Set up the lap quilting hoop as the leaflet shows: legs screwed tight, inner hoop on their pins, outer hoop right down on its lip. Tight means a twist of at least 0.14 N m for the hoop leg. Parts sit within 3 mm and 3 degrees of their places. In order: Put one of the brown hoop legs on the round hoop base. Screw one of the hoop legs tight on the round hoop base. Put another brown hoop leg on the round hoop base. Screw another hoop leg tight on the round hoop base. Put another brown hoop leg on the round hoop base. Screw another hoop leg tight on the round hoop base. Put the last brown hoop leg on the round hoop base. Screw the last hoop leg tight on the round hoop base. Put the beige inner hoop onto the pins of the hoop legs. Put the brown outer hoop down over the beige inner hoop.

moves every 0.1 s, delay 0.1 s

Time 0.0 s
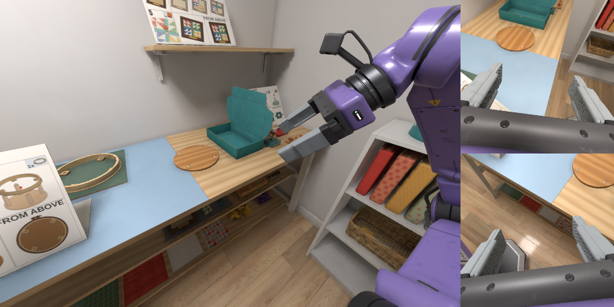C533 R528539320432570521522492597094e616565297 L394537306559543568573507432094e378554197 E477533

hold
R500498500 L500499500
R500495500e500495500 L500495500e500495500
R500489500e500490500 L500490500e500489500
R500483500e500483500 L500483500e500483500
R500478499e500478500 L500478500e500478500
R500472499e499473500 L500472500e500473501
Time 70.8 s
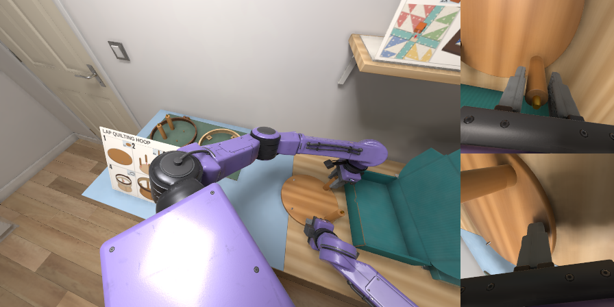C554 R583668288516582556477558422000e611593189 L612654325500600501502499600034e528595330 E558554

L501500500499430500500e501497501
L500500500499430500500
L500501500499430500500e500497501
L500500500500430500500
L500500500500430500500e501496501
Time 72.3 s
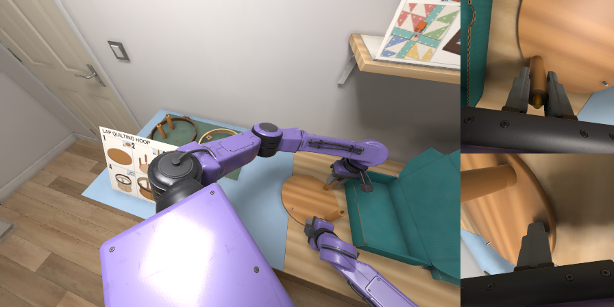C554 R582668288516582556477558422000e611592189 L612654325500600500403500525024e528592331 E558554

L500500501500572500500
L500500501500572500500e500506498
L500500501500572500500
L500500501500572500500e500504499
L500500501500572500500e500506498
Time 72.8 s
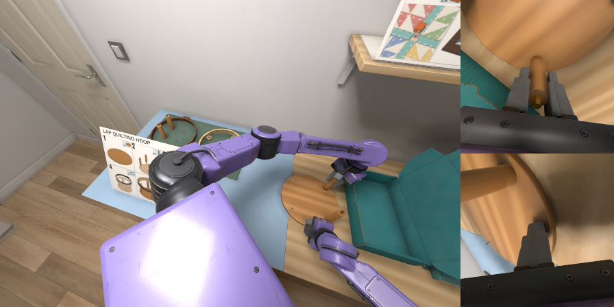C554 R582668288516582556477558422000e611593189 L612654325500600500482500598024e528595330 E558554

L500500501500572500500
L500500500500573500500e500505498
L500500500500573500500
L500500501500573500500e500504499
L500500501500572500500
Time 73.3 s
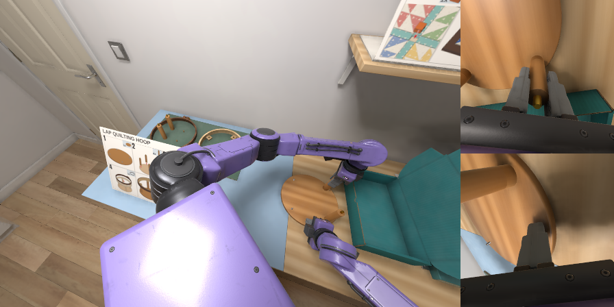C554 R582668288516582556477558422000e611593189 L612654325500600500575500566024e528597330 E558554

L500500501500572500500e500504498
L500500501500572500500
L501500501500572500500e500504497
L501500501500572500500
L501500501500572500500e499504498
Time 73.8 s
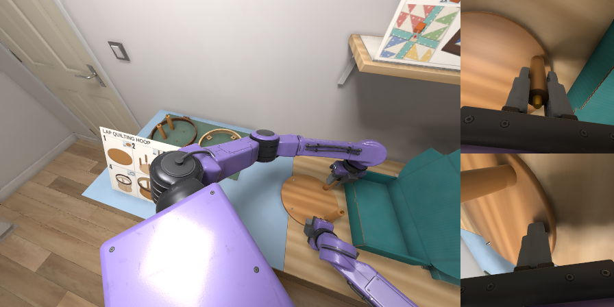C554 R583668289516582556477558422000e611593189 L612654325500600500598500479024e528598329 E558554

L501500501500572499500
L501500501500573499500e499504499
L501500500500573500500
L501500500500569500500e500503497
L501499500500549500500
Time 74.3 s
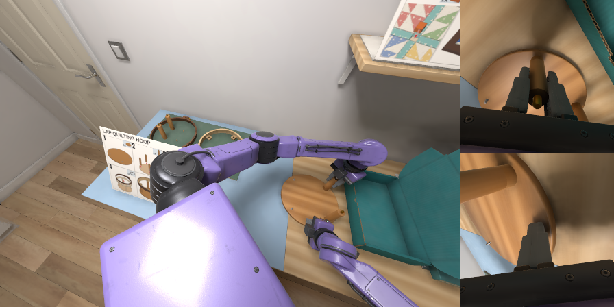C554 R583668288516582556477558422000e611593189 L612654325500600500522500402024e528599328 E558554

L501499501500527499500
hold
hold
hold
hold
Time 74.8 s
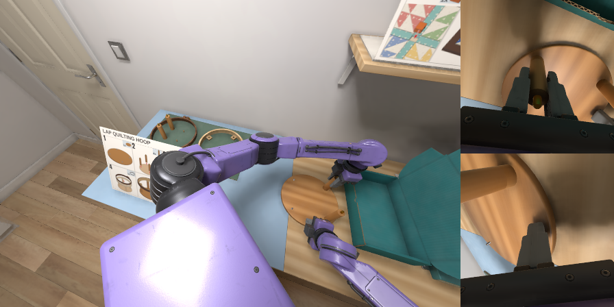C554 R583668288516582556477558422000e611593189 L612654325500600500489500401024e528599328 E558554

L501499500500492500510
L501499500500482500509
L501500500500463500500e499500500
L500501501500447500500
L500501501500436500500e499499502
